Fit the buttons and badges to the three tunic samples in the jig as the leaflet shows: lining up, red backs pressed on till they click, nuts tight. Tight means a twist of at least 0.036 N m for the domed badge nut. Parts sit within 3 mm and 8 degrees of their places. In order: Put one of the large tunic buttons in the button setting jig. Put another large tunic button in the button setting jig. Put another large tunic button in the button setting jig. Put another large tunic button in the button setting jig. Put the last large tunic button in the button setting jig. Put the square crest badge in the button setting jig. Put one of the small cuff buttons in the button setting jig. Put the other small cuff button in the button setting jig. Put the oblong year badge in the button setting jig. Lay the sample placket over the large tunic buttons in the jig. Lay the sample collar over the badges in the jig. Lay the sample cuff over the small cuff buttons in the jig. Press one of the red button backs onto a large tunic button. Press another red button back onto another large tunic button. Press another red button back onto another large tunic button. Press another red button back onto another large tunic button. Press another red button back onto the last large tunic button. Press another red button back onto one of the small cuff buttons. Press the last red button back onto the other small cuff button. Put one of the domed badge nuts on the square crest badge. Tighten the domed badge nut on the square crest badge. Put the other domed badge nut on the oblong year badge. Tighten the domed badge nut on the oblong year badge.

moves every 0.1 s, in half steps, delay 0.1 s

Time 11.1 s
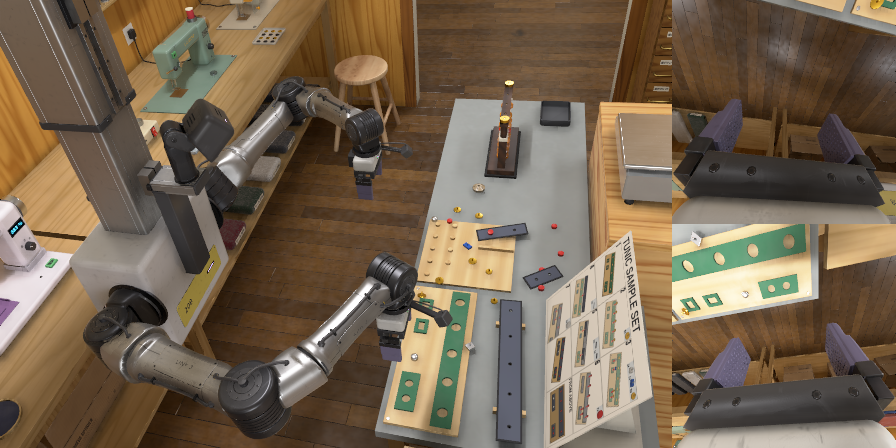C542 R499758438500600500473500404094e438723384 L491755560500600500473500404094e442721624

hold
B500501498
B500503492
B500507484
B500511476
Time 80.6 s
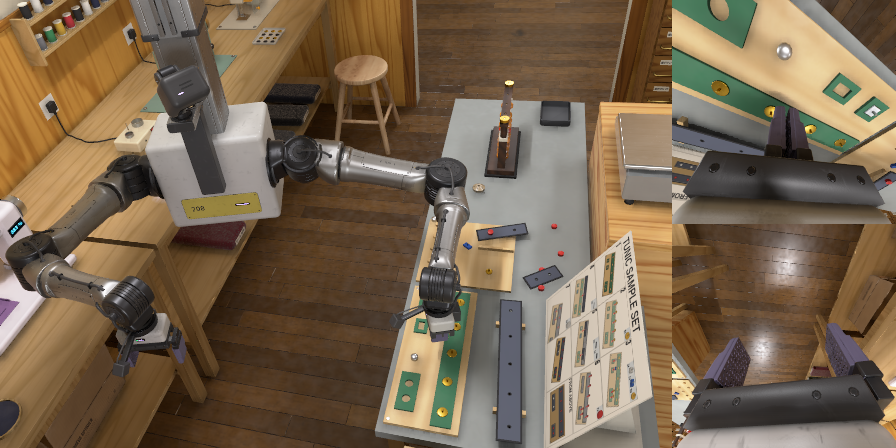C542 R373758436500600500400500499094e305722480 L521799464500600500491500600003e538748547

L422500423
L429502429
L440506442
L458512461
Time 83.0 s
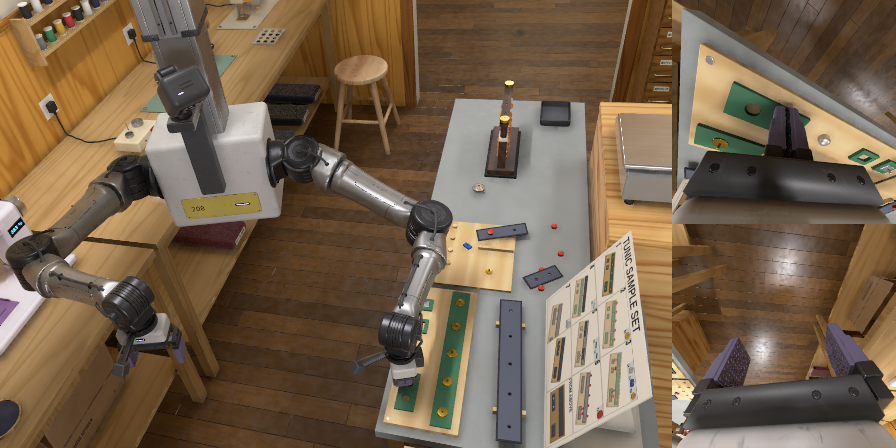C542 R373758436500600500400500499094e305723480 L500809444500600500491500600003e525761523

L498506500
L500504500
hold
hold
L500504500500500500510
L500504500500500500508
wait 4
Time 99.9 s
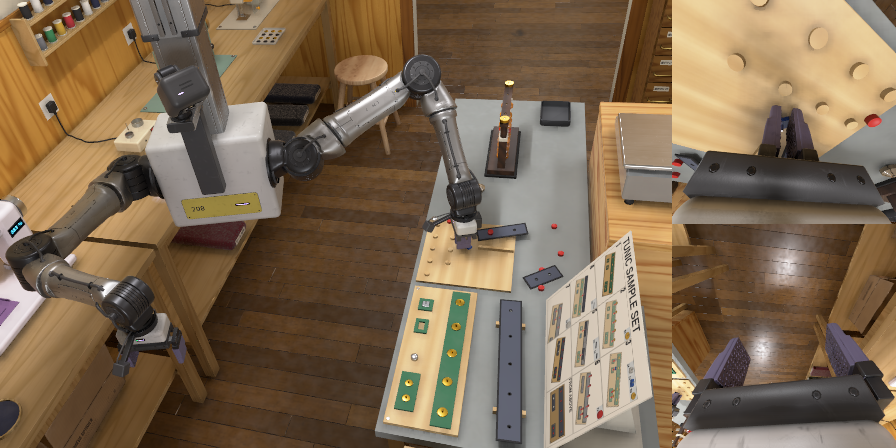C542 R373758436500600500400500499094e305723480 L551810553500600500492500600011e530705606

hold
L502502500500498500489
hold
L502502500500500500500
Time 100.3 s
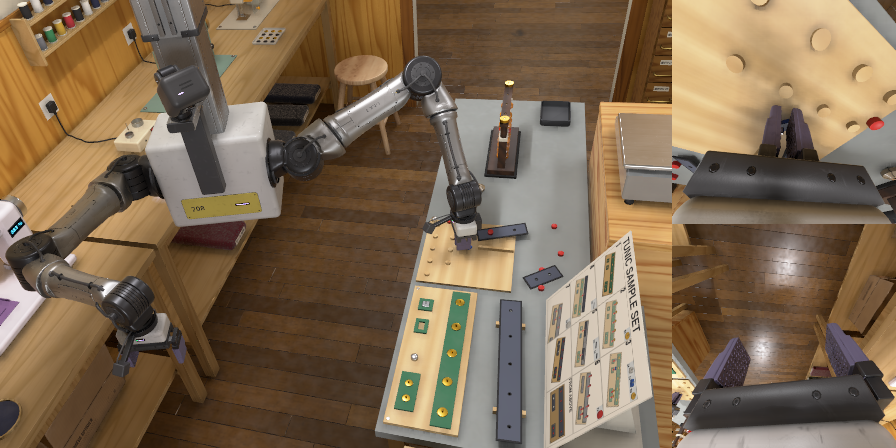C542 R373758436500600500400500499094e305723480 L551811553500600500491500600011e530706605

hold
hold
L500490500
L500474500
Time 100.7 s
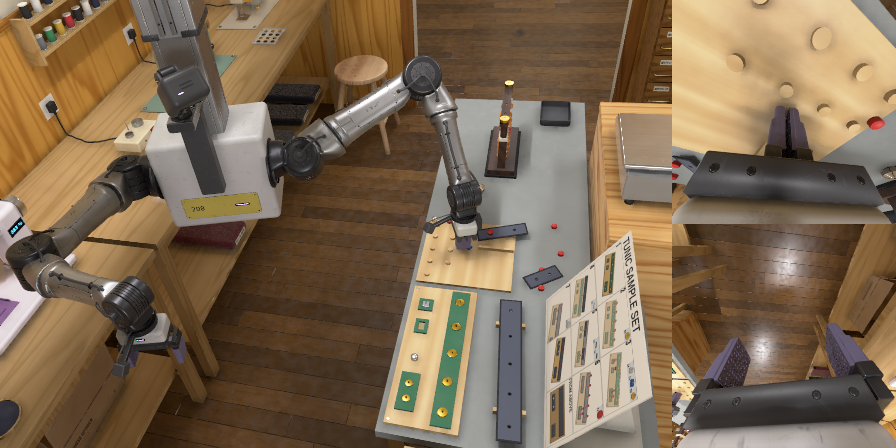C542 R373758436500600500400500499094e305723480 L551811553500600500492500600003e530706605

L500452500
L497442495500502500500e479480526
L488456481500508500500
L477480461500514500500
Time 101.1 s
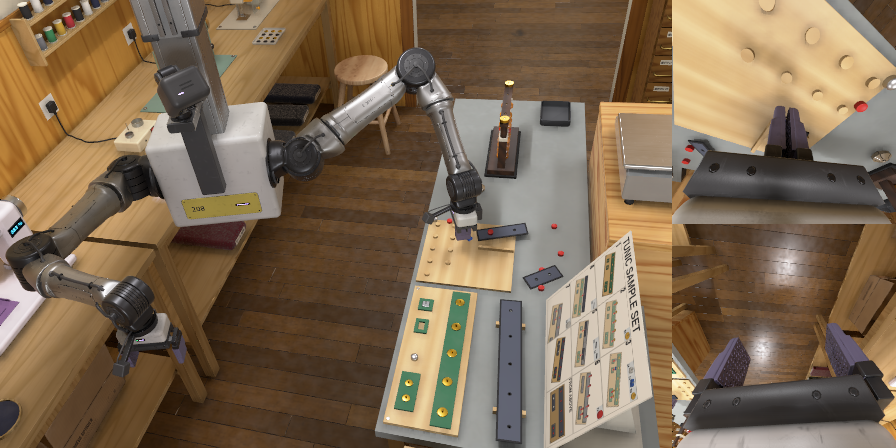C542 R373758436500600500400500499094e305723480 L550801552500600500493500600003e527702609

L464496436500524500500
L453500416500532500500
L446500408500536500500
L445500406500536502500
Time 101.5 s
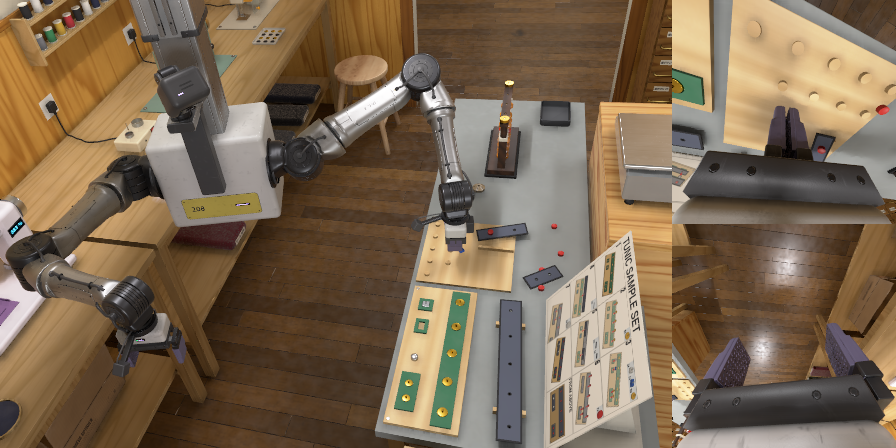C542 R373758436500600500400500499094e305723480 L542799537500600500513500599003e530704604

L443500404500536502500
L444500402498536500500
L444500402498538500500
L443502404500538500500
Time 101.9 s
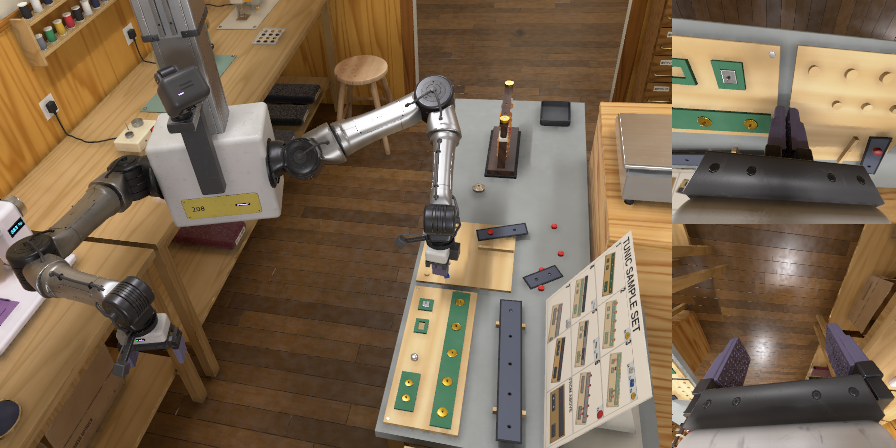C542 R373758436500600500400500499094e305723480 L530799516500600500540500592003e537713590

L443502404500536500500
L445500406500536500500
L452502418500532500500
L462508435498524500500
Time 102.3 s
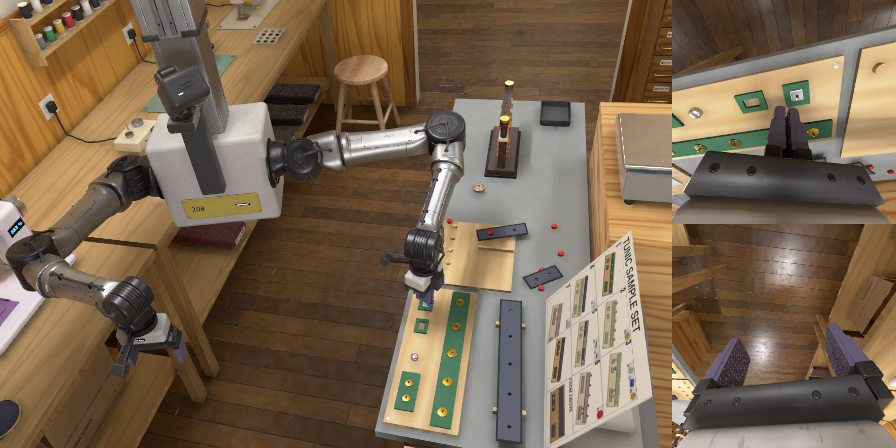C542 R373758436500600500400500499094e305723480 L517799495500600501563500577003e542730572

L477518461498516500500
L490524481500508500500
L497524495
L498522500
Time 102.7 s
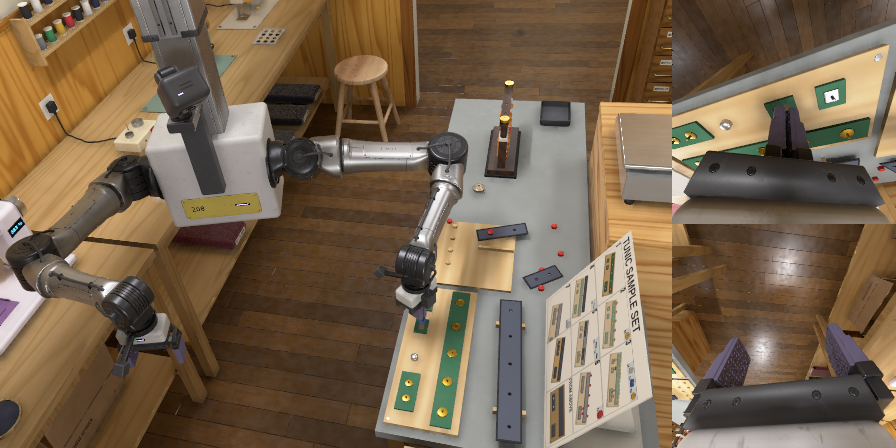C542 R373758436500600500400500499094e305723480 L513803488500600500571500570003e542740563

L500518500
L500514500
L500508500
L500504500
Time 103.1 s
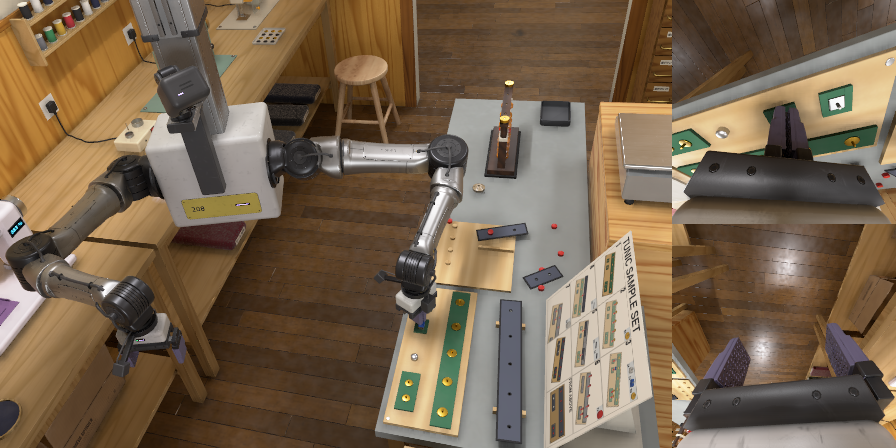C542 R373758436500600500400500499094e305723480 L513807488500600500571500571003e541741562

hold
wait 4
L500500502
L497500503
L497504503
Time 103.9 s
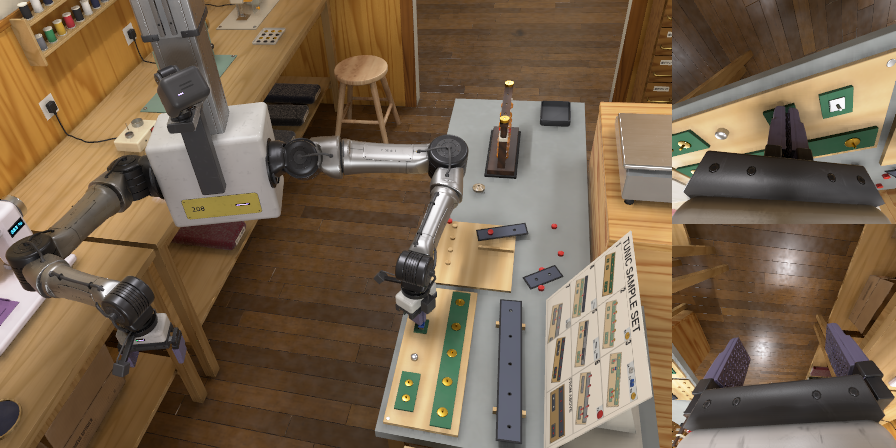C542 R373758436500600500400500499094e305723480 L513807488500600500571500571003e541741562

L500508502
L500512500
L500512500
L500512500
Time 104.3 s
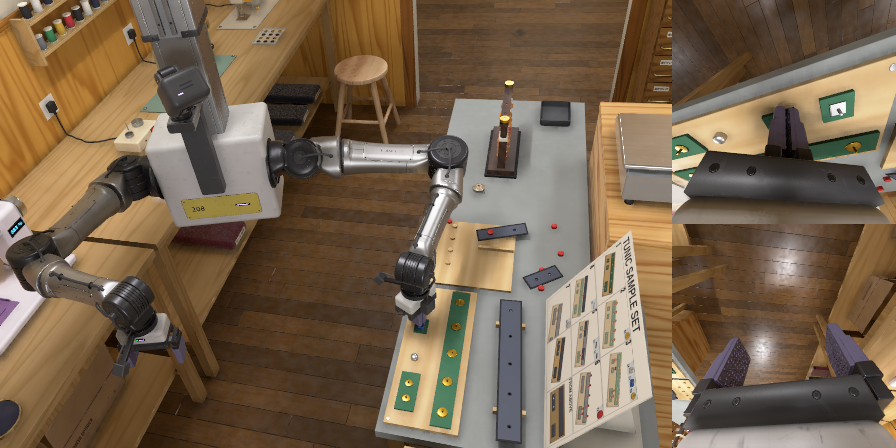C542 R373758436500600500400500499094e305723480 L513809488500600500571500571003e541741562

L500510500
hold
L500504500
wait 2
L500504500500502500510
L500504500500502500508
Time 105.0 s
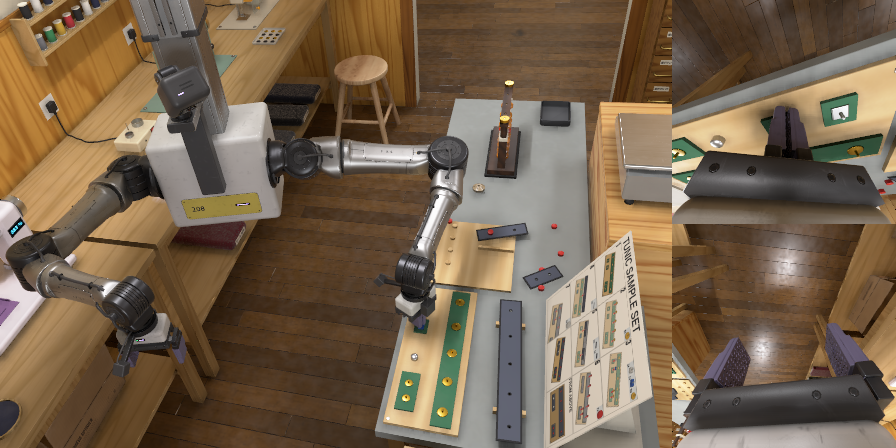C542 R373758436500600500400500499094e305723480 L513810488500600500571500571003e541742561

hold
hold
L500498500
L500486500
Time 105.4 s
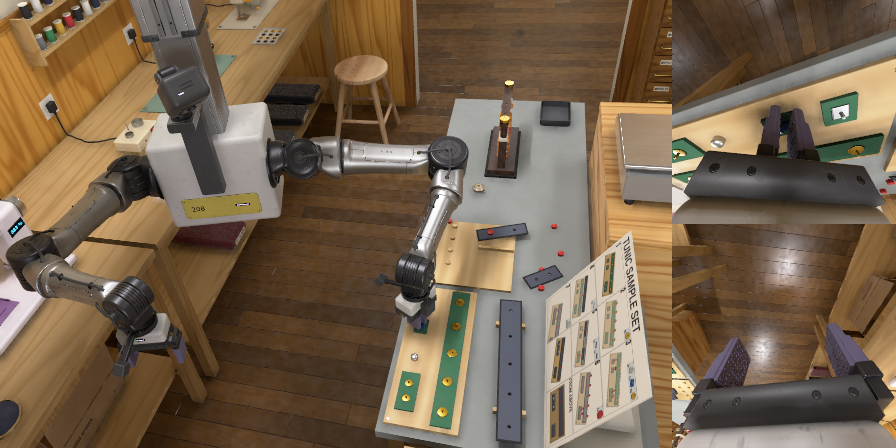C542 R373758436500600500400500499094e305723480 L513810488500600500571500570011e541742561

L500468500500498500540
L502452499500496500540
L512456493500488500540
L523476483500472500540
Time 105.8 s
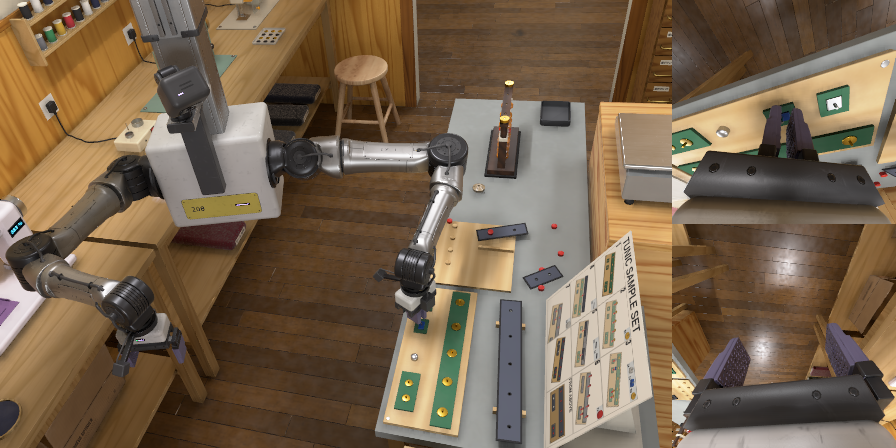C542 R373758436500600500400500499094e305723480 L513804488500600500570500571011e542740563

L535492474500454500540
L550498463500438500534
L560500457500428500500
L565500454500422500500
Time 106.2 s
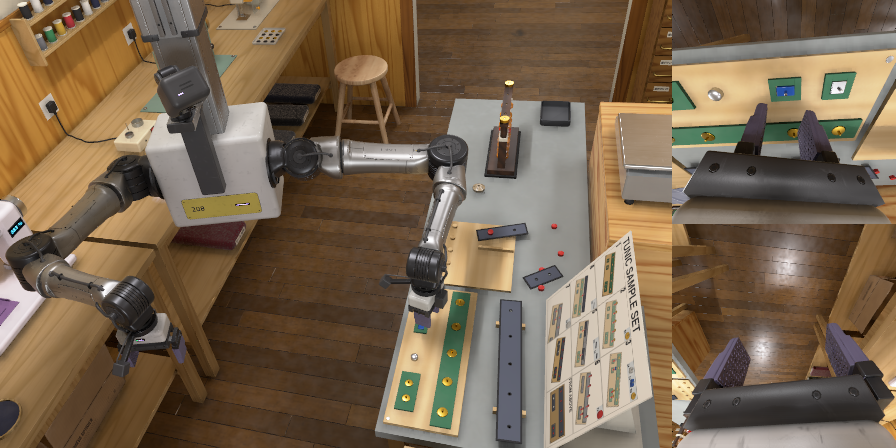C542 R373758436500600500400500499094e305723480 L520801483500600500544500590045e541741561

L565500454500420500500e494516466
L565500452500420500500
L565500452500420498500
L565502454500420498500
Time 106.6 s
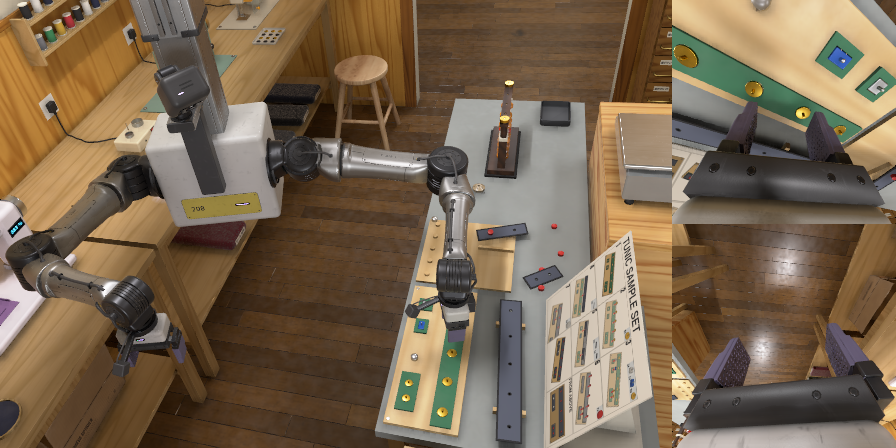C542 R373758436500600500400500499094e305722480 L535801473499600500485500599061e540746553

L565500454499420498500
L565500452499420498500
L565500452500422500500
L565500454500424500500
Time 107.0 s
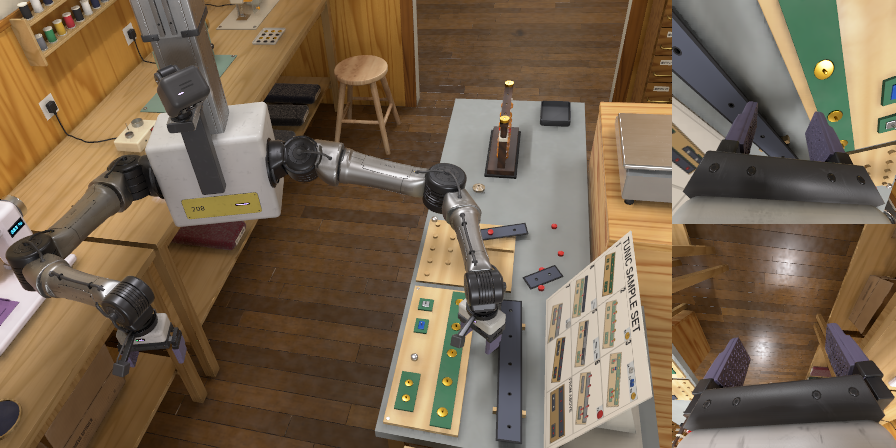C542 R373758436500600500400500499094e305723480 L549801463500600500431500573061e536751543

L557502461500432498500
L543504467500446498500
L528508478500462498500
L515510489499480498500
